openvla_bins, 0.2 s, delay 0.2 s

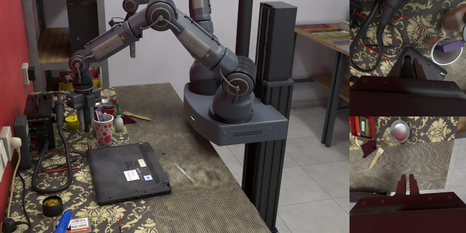R -190 -281 1886, -1 91 40, -24 -39 89, 8. L -311 24 1465, -1 92 40, 70 -28 65, 26. Base. Camera 747, 1 -91 -41

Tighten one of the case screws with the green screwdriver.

128 128 128 128 128 128 20 128 128 128 127 205 162 0 128 128 128
